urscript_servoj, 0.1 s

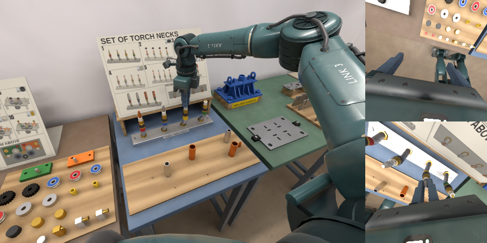R joints 108 32 -121 68 -68 77 166, 578 -257 958, 0 0 -100, 68 -74 0, 11. L joints 5 107 12 124 113 -94 36, 314 364 1067, 0 0 -100, 0 -100 0, 110. Torso joints 377. Base. Head -24 41. Camera 106 -34 1313, 69 -31 -65, -41 -91 0
servoj([1.8831, 0.5656, -2.1111, 1.1787, -1.1793, 1.3486, 2.8944]) # right
rq_move(230) # right
servoj([0.0851, 1.8654, 0.2038, 2.1677, 1.9773, -1.6368, 0.6278]) # left
rq_move(0) # left
set_torso([0.377])
set_base([0.000, 0.000, 0.0000])
set_head([-0.4186, 0.7140])

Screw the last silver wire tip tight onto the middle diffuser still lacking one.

servoj([1.8733, 0.5722, -2.0865, 1.1806, -1.1982, 1.3609, 2.6821]) # right
rq_move(197) # right
